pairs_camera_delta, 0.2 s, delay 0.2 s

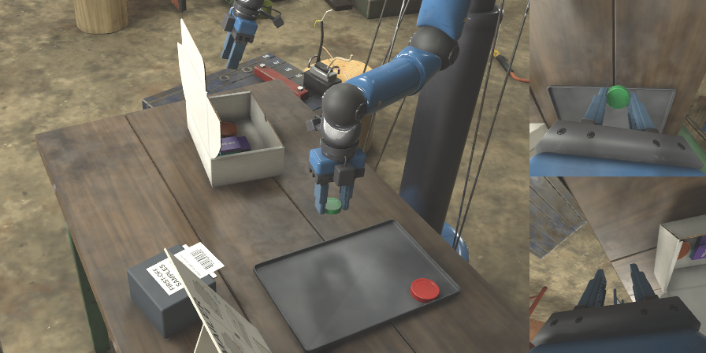R -90 -302 1666, -32 80 51, 29 60 -75, 44. L 131 52 1257, -3 80 60, 96 -15 25, 38. Base. Camera 904, 3 -79 -62

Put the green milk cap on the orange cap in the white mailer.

R: position x=+0 y=+0 z=+0 rotation rx=-0.1 ry=+0.0 rz=+0.0 | L: position x=-69 y=-87 z=+76 rotation rx=+0.5 ry=-0.1 rz=+0.2 grip=-15 | base forward=+0 left=+0 turn_left=+0.0
